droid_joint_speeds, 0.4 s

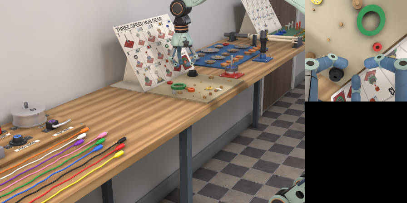R joints -14 42 72 -3 57 -8, 575 148 81, 0 0 -100, 92 40 0, 33, tips 0 -25 133, 21 12 133, -21 12 133. Torso joints 244. Base. Camera -612 1503 551, 67 -66 -33, -71 -70 -4

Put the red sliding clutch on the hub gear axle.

[-0.13, 0.25, -0.38, -0.02, 0.14, 0.17, 0.76, 0.000, 0.000, 0.000, 0.000, 0.000, 0.000, 0.000, 0.000, 0.000, 0.000, 0.000, 0.000, 0.000]
